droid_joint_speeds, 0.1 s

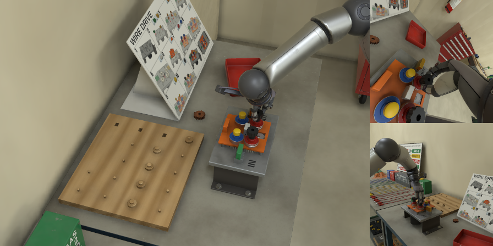R joints 142 37 31 104 -70 -98 153, 435 -265 151, 0 1 -100, -41 -91 0, 21, tips 13 22 104, 20 57 105, 5 56 105, -8 36 47. Torso joints 695. Base. Camera 534 732 1075, 7 -71 -70, -99 -10 1

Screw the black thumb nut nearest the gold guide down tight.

[0.06, -0.27, -0.30, -0.19, 0.46, 0.13, 0.18, 0.72, 0.000, -0.020, 0.000, 0.010, 0.012, 0.001, 0.000, 0.013, 0.001, 0.000, 0.000, 0.000, -0.001, 0.000, 0.000, 0.00]
